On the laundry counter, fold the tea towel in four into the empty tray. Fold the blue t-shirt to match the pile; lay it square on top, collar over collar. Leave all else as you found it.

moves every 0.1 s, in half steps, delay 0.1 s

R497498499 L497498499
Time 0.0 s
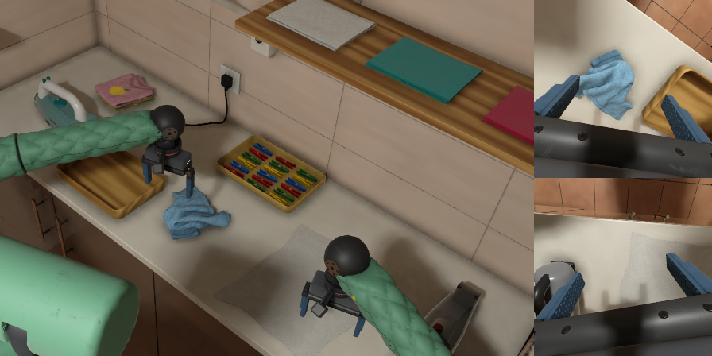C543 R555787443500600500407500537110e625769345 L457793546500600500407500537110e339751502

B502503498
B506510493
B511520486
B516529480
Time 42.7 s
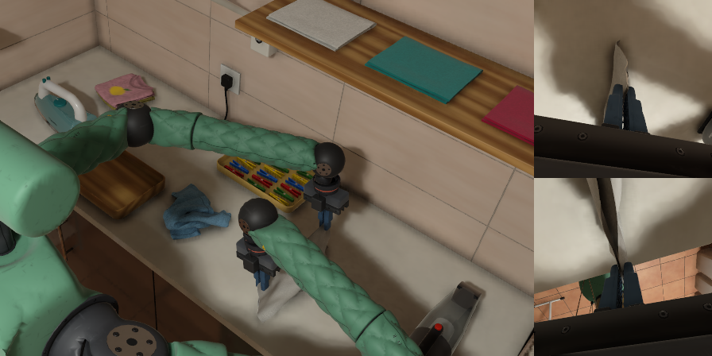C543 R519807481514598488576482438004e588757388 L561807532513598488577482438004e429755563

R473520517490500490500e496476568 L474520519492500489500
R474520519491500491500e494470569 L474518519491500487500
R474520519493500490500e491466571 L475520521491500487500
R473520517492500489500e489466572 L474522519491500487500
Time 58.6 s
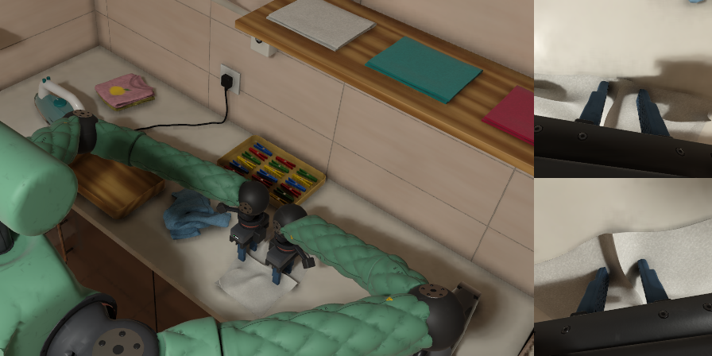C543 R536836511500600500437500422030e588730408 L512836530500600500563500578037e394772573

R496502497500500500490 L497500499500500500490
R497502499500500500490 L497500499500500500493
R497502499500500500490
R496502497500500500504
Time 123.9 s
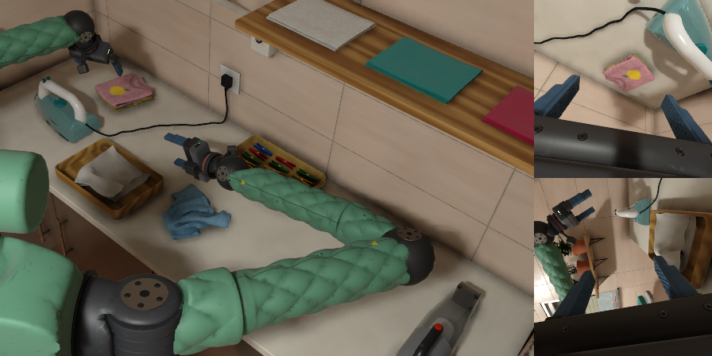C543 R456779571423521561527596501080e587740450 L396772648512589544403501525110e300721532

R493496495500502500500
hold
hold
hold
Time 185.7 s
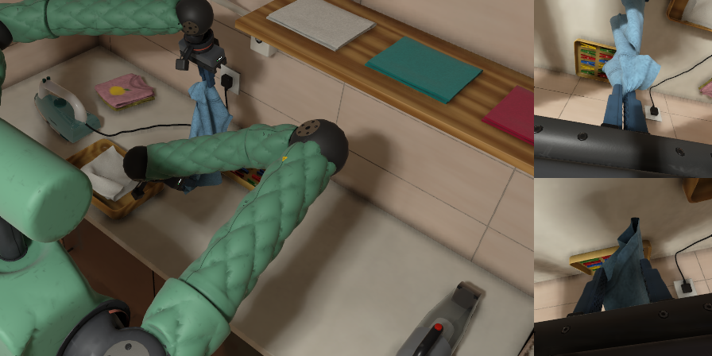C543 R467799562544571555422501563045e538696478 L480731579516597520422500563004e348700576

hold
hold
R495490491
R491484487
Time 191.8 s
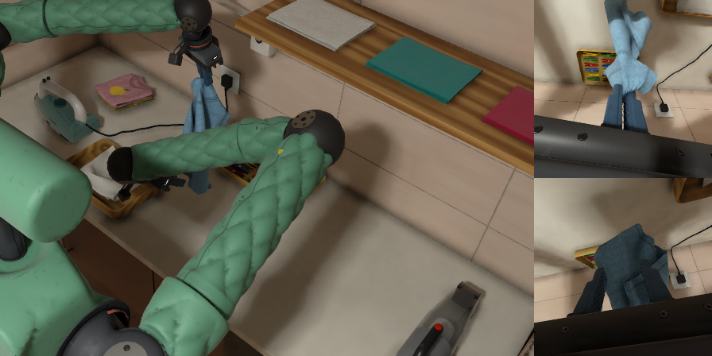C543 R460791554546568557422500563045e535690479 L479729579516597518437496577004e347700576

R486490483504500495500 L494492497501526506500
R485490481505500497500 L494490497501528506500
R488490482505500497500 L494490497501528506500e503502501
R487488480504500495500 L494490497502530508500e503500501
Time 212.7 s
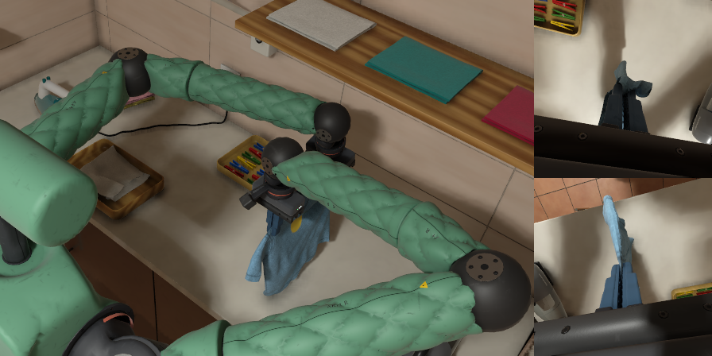C543 R523763486500600500422500563002e589676383 L559763530515597518578500437004e432716565

hold
hold
R495496498 L496498500
R493496499 L492498502
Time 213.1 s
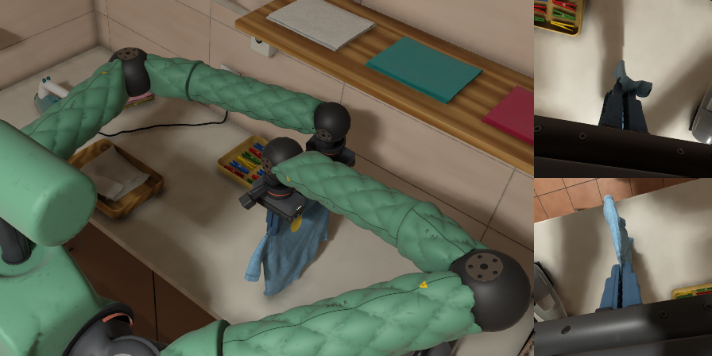C543 R523763486500600500422500563002e589676383 L559763530515597518578500437004e432716565

hold
R494496501
hold
hold
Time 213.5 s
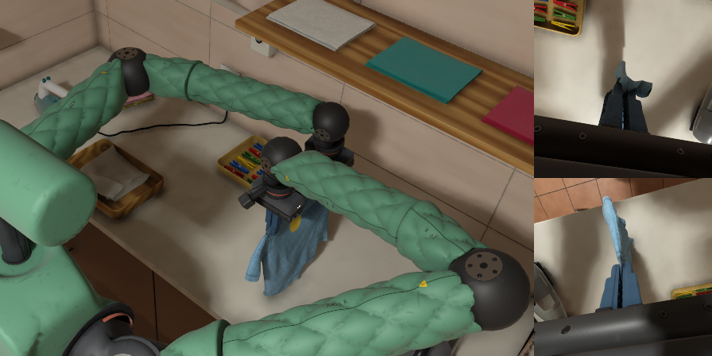C543 R522763486500600500422500563002e588676383 L558763530515597518578500437004e431716565

hold
hold
hold
hold
hold
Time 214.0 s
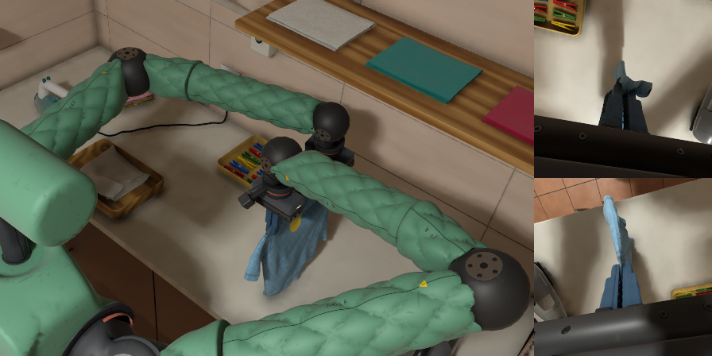C543 R522763486500600500422500563002e588676383 L558763530515597518578500437004e431716565

hold
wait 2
R499490498 L501496497
R502480495 L503494496
R504470491 L505494493
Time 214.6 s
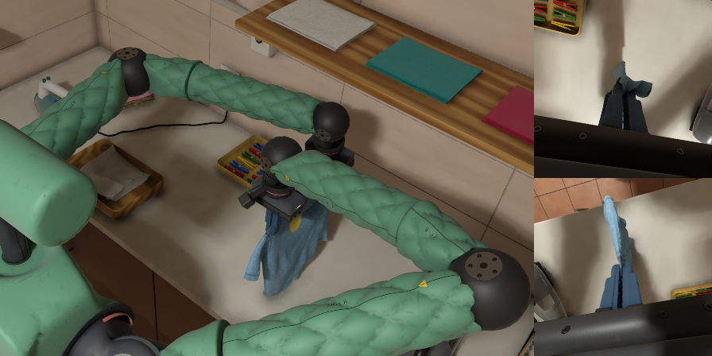C543 R523762486500600500422500563002e588676382 L559763530515597518578500437004e432716564

R508464489e499496485 L508492489
R509460491e499494485 L508492489
R507462492e501498488 L507492492
R505468493e501500490 L506494494
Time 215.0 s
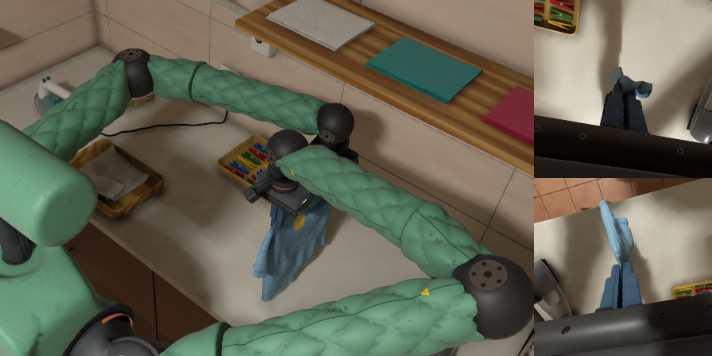C543 R525755483500600500422500563002e588674377 L561762528515597518578500437004e434715563

R502476495e502502495 L503496496
Re503504501 L501498497
hold
hold
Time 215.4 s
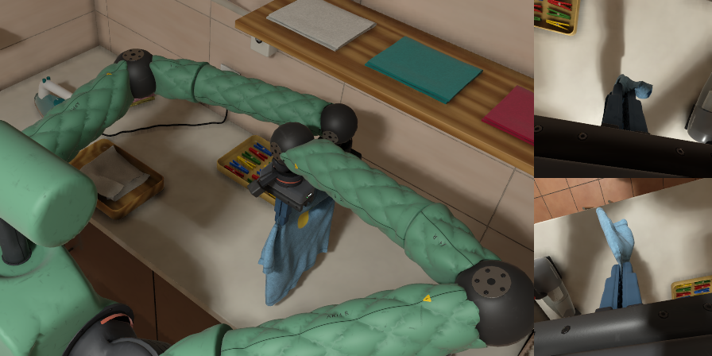C543 R526751483500600500422500563002e588673375 L562762527515597518578500437004e435715562

hold
hold
hold
hold
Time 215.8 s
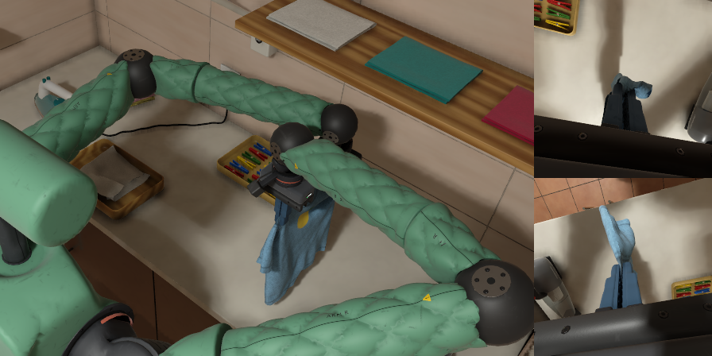C543 R526751483500600500422500563002e588673375 L562762527515597518578500437004e435715562

hold
hold
hold
L496496500
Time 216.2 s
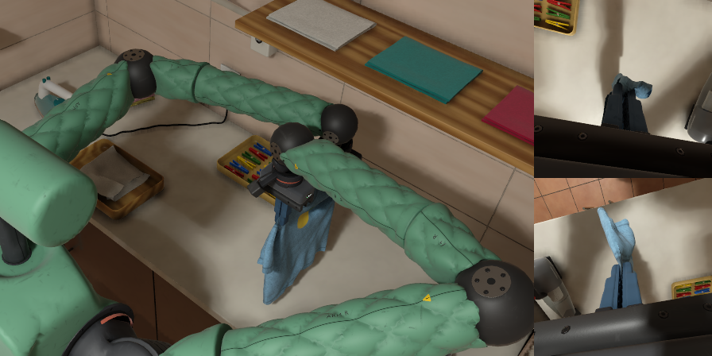C543 R526751483500600500422500563002e588673375 L562762527515597518578500437004e435715562

hold
hold
hold
hold
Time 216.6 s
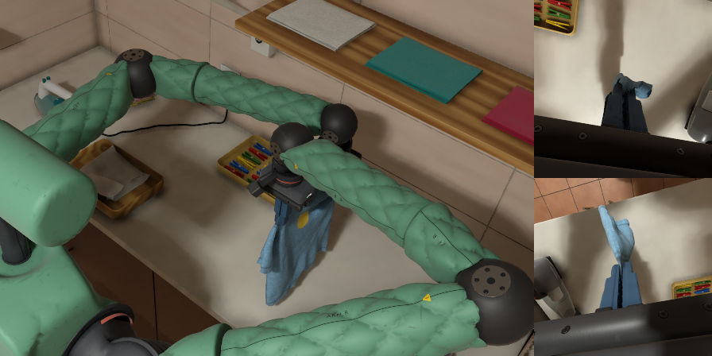C543 R526751483500600500422500563002e588673375 L562762527515597518578500437004e435715563

hold
hold
hold
hold
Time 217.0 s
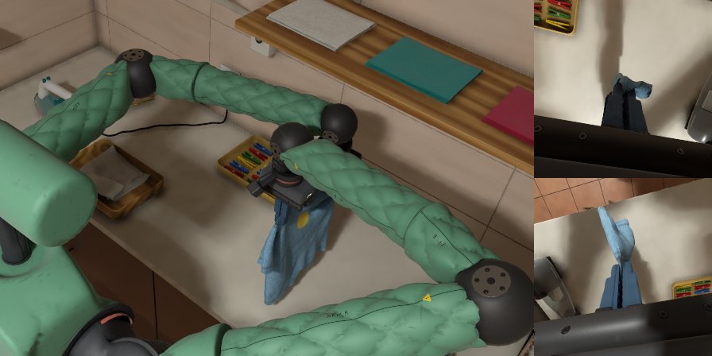C543 R526751483500600500422500563002e588673375 L562762527515597518578500437004e435715563

hold
hold
hold
hold
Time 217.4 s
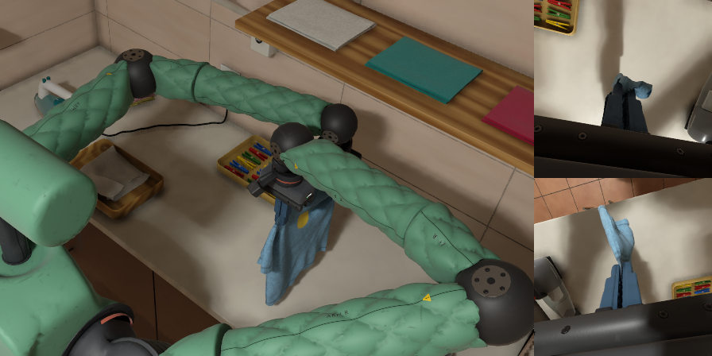C543 R526751483500600500422500563002e588673375 L562762527515597518578500437004e435715563

hold
hold
hold
hold
hold
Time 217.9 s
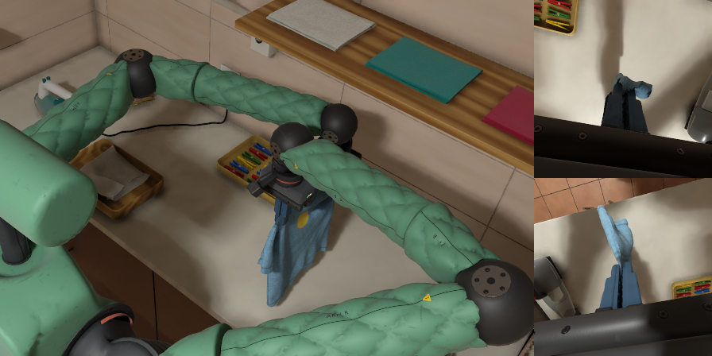C543 R526751483500600500422500563002e588673375 L562762527515597518578500437004e435715563

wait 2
R496496500 L496498500
R492498502 L495498503
R488500504499500498500 L489500506501500497500
R486502508 L487502509498500496500
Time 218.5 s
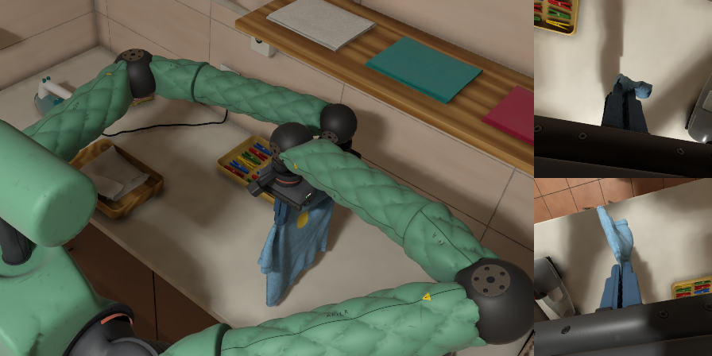C543 R526752483500600500422500563002e587673377 L561762528516597518578499437004e434716563

R482504512496500497500 L482504512498500496500
R478506514495500496500 L478506514498500496500
R475510516497500495500 L477508517497500495500
R474512519497500495500e491494550 L474510519497500495500e475518513
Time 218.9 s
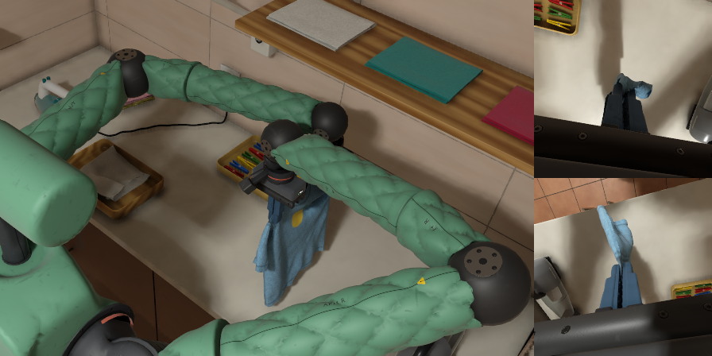C543 R522754486503600497422504563002e586671384 L557764531519597516578496437004e429718566

R470516521497500495500e488492559 L470514521495502496500e469522514
R468518522497500495500e487496564 L468518522493502495500e467530518
R465524524494500494500 L466524525493500495500
R462530527493500492500 L463530529493502495500
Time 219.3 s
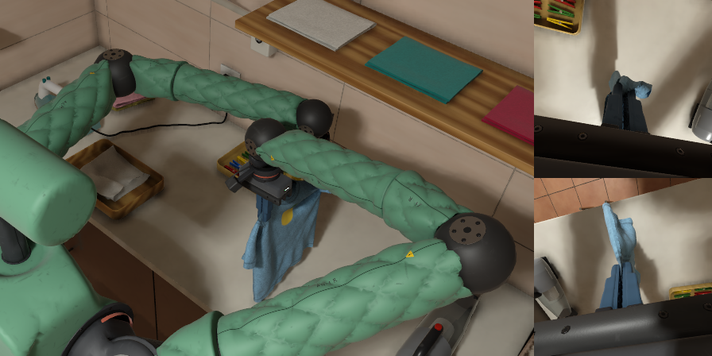C543 R515759491507600494423509563002e582668397 L551769536522597512577490437004e419722571

R462532530493500492500 L463534529491502496500
R459534529493500492500 L460538531491500496500
R460536526496500493500e471504581 L461536528490502494500
R461536525496500493500 L462536527490502494500
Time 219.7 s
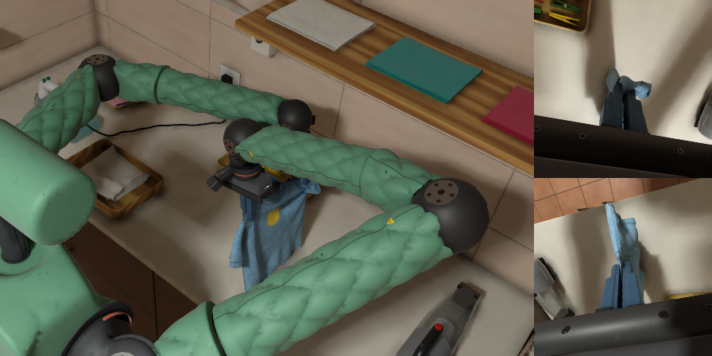C543 R508767498513599489423517562002e577667414 L543777543525597505576483437004e408730575

R461536525493500492500 L461538525491502496500
R462538527493500492500 L462540527491502496500
R462540527496500493500 L464540526491500496500e456536508
R463542524496500493500 L464542526491500496500e460534506
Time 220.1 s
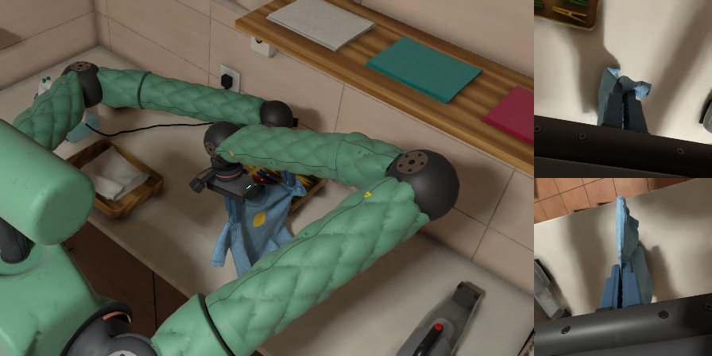C543 R500776505518597485425524561002e569669431 L535786549528596497575476438004e396738577

R465540524494500494500 L468540524493502495500
R465540524494500494500 L468540524493502495500
R467540523496500493500e463524570 L468538524491502496500
R467540523496500493500 L467540523491500496500
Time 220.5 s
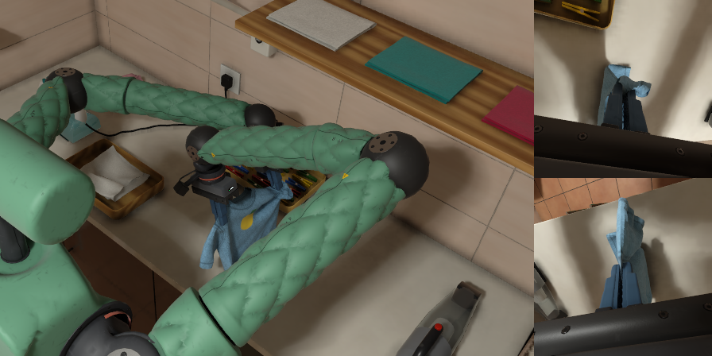C543 R492786511523595481426530560002e561673446 L528796555532594490573469439004e385745579

R467538523495500491500 L468540522491500496500
R467540523493500492500 L469540523491502496500
R468540524493500492500 L468540524493502495500
R468540524493500492500 L469540523492500493500
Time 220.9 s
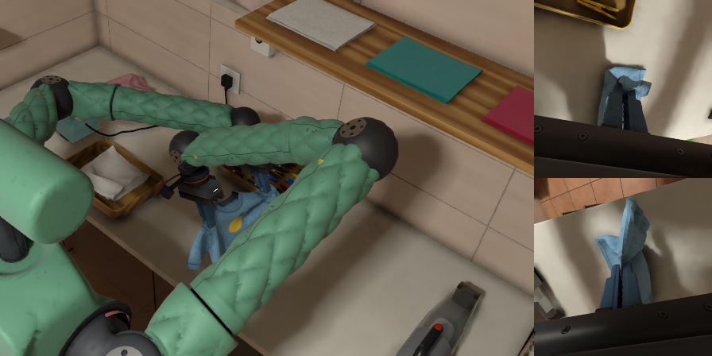C543 R485795516528593476428537559002e552678460 L520805561534592484571463440004e375751578

R465540524496500493500e452538562 L469540523490500494500
R467538523496500493500e452536558 L470536521491502496500
R467540523493498492500 L470534521493502495500
R467542523493500492500 L472534520490502494500
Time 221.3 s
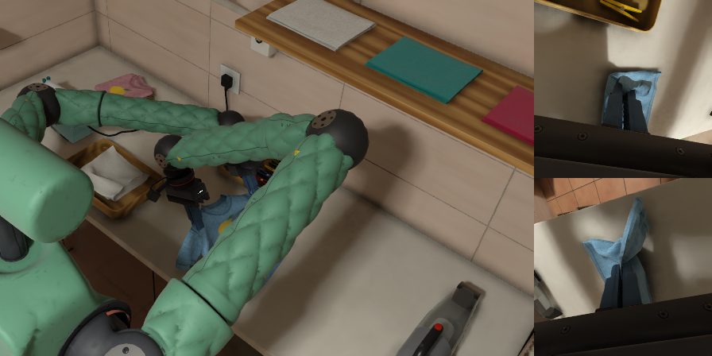C543 R477805522534590472430544557002e541685472 L513814566538590477569456443004e366757577

R468540524496500493500 L475532521490500494500e478524494
R469540523496500493500 L474530519491500496500
R468540522493500492500 L476526518493502495500
R468540520493500492500 L477526517493502495500
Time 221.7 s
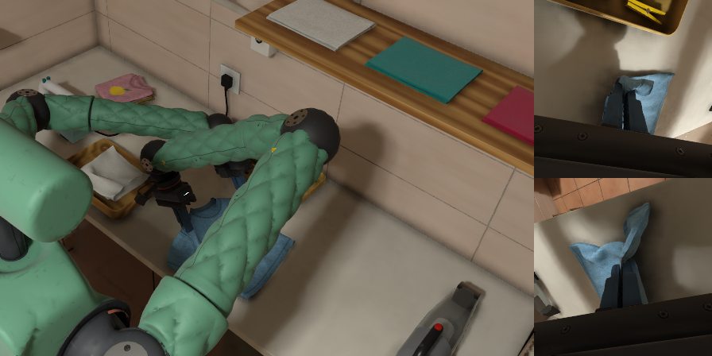C543 R470814528539586468433550555002e531693482 L508821571541586470567449445004e360761576

R468540522495500491500 L476526515491500496500
R468536522496498493500e458564536 L480520513490500494500
R470532521494498494500e475582529 L483518511494500494500
R476528518494500494500e473572526 L485514510497500495500
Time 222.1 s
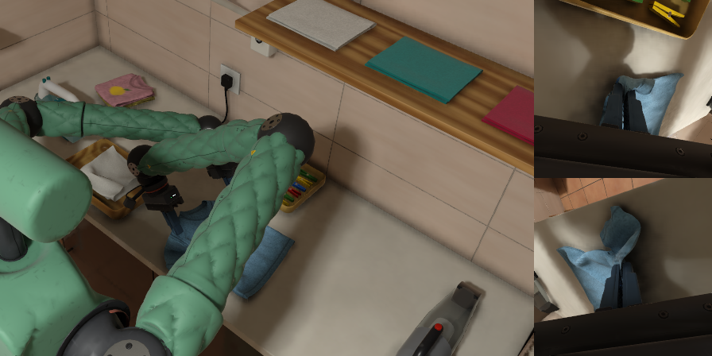C543 R463823534543583464436556552002e522705490 L503827575544582465564443449004e355766574

R479524516497500495500 L488512507495500496500
R478522514498500496500 L488510504495500496500
R479516511498500496500e471542518 L491504505497500495500
R482512510498500496500e480548513 L493504504498500496500
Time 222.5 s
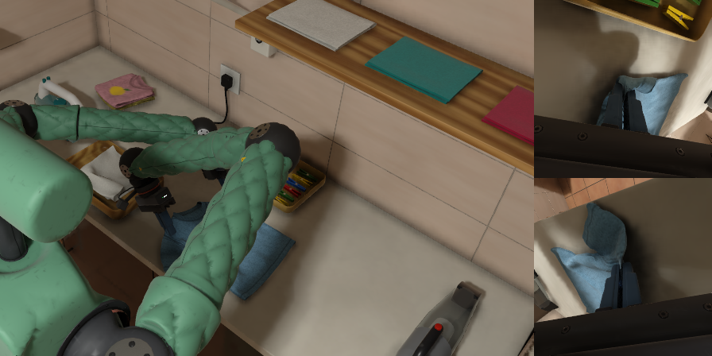C543 R458828538546580462438560551002e516713494 L500830577547580462562440450004e351768573

R488510507498500496500e489550508 L496504502499500498500e508510498
R493508504e494544506 L497502499499500498500
R495504503e489534508 L498496501
Re489522506
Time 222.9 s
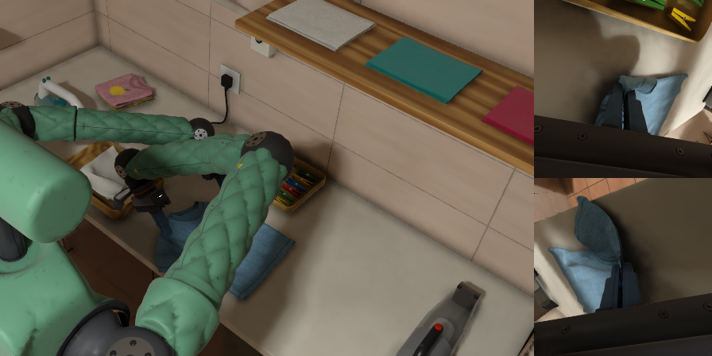C543 R456831540547579461439561550002e515720495 L499831578548579461561438451004e350769573

L499496498
R498500496499500498500
hold
hold
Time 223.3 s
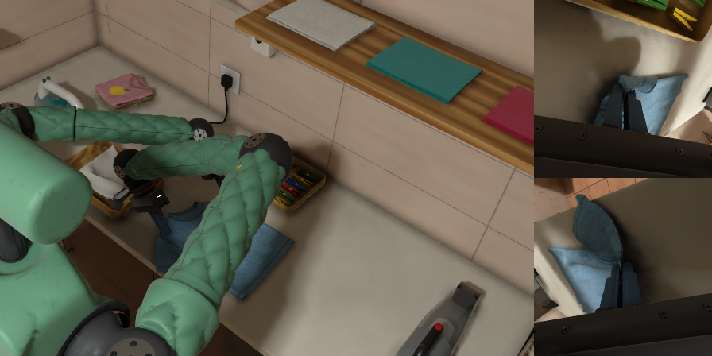C543 R456831540548579461439562550002e514720495 L499831578548579461561438451004e350769573

hold
hold
R502496495 L503496496
R503496494 L504496495
hold
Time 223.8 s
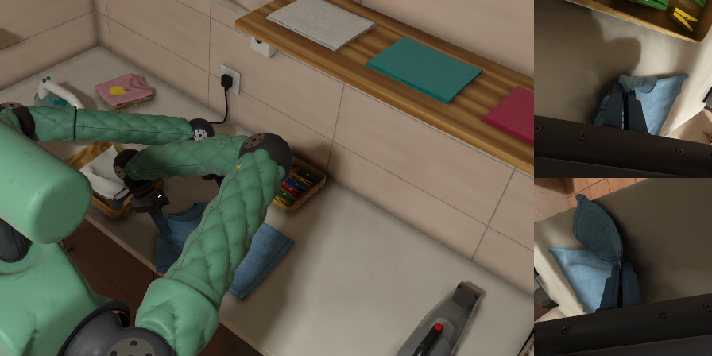C543 R456831539548579461439562550002e515720495 L500831578548579461561438451004e351769573

hold
R501496497500500500518 L501496497500500500518
hold
hold
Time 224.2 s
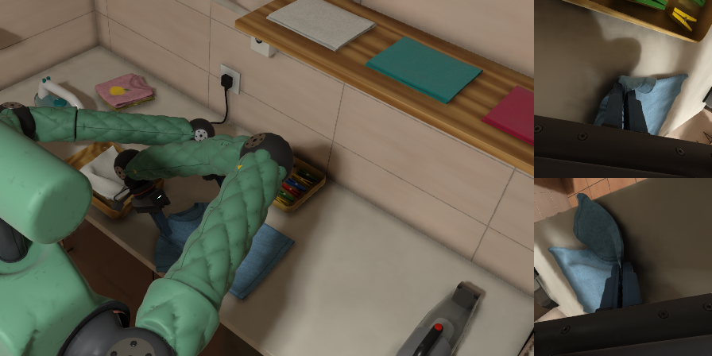C543 R457831539548579461439562550016e515719495 L500831578548579461561438451004e351769573

hold
hold
hold
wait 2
R494490501 L496490500
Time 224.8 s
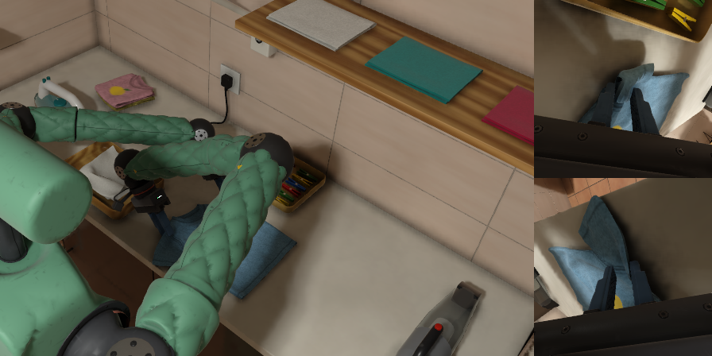C543 R457831539548579461439562550020e515719495 L500831578548579461561438451022e351769573

R486480508 L488480507
R476466515 L478466514
R472456520503500501500 L471454518e488480502
R478448514506504503500 L475446516500496504500
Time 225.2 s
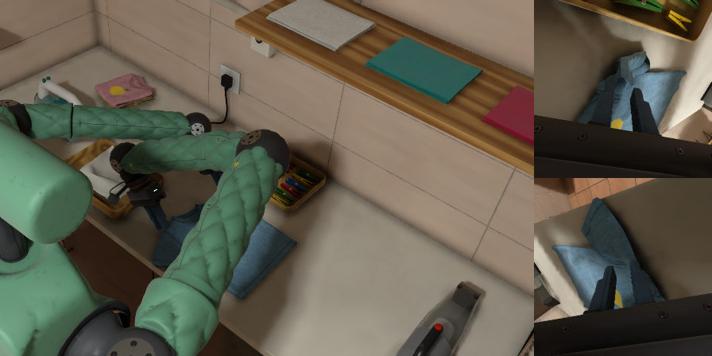C543 R452825543547579461439561550020e512717496 L495825581548579461561438451022e347766573

R488448504510508506500 L481448510501490511500
R500452496514512509500 L486452503502484517500
R509452491519514510500 L484452500502480521500
R516454484522516511500 L481452494503478523500
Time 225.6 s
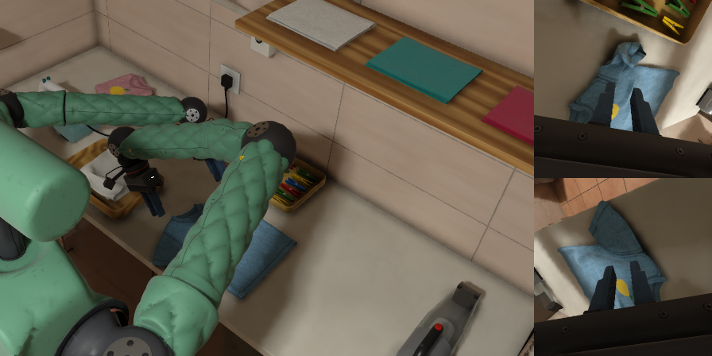C543 R451814543540585466440552561020e519709492 L491814583543584467573446458022e345758575

R522456477522516511500 L477454487503478523500
R529460470519516510500 L478460485503480523500e509466509
R533466468516514509500 L480466484502484520500e511470508
R529474473511510508500 L486474487500488513500
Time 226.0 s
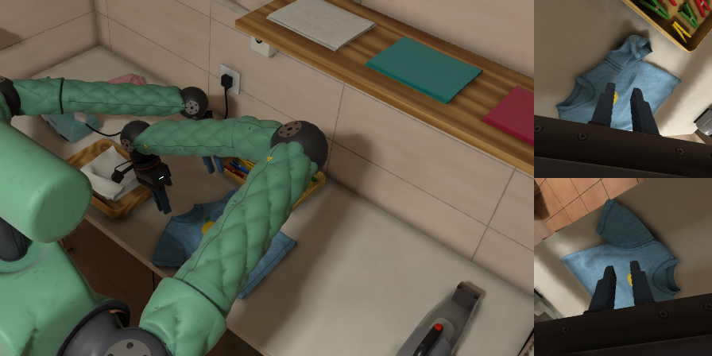C543 R457806538529593476445537575020e534701483 L486806581533591475587460469022e343749576

R518484479507506505500 L491484491500492509500
R508492489
R503496496 L498496496501500502500
hold
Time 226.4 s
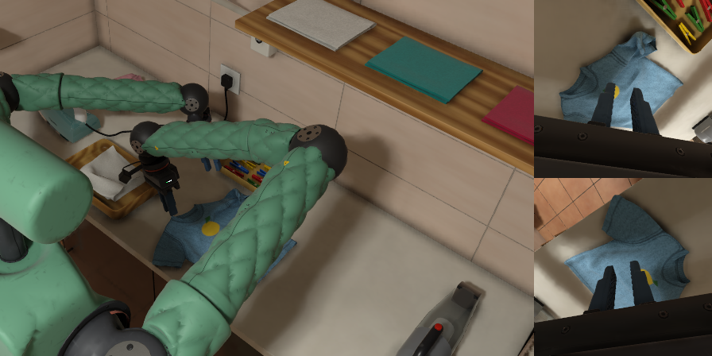C543 R460804536527594479446533577020e538700479 L485804580530593477589464473022e343748577

hold
hold
hold
L502494495
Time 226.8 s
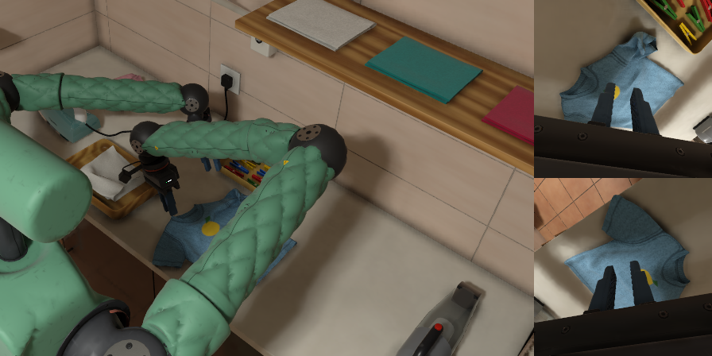C543 R460804536527594478446533577020e538700479 L485804580530593477589464472022e344748577

hold
hold
hold
R503496494501502502540 L500496496498498501540
R509494491503504501540 L498494492499496503540
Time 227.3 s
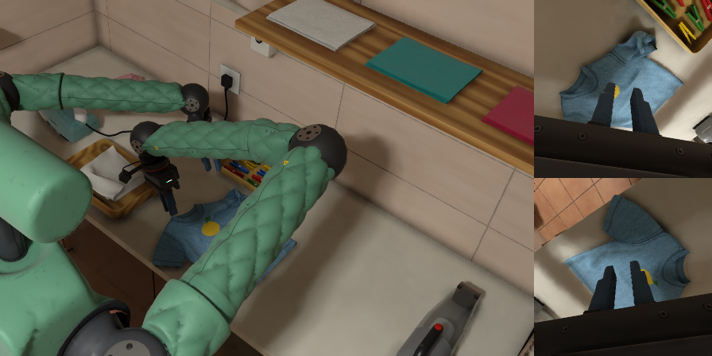C543 R460804536527594478446533577020e539700479 L485804580530593477589464473022e344748577

R515492485503508501540 L493490488500492504540
R521490480505512502532 L490488485500488504522
R529486473508518502500 L486486483501482506500
R533484468508522502500 L483484477500478509500
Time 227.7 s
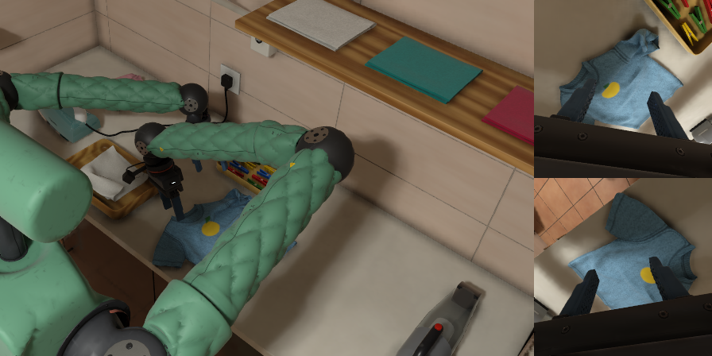C543 R464803533524595480452530582069e545698474 L484803578529593478592467480070e342746577

R542484464508526502500 L479482473499476512500
R546484459511528503500e549494455 L477484469499472512500
R548484458511530503500e552490449 L477484469499470512500
R546484459511532503500 L476484468500470513500
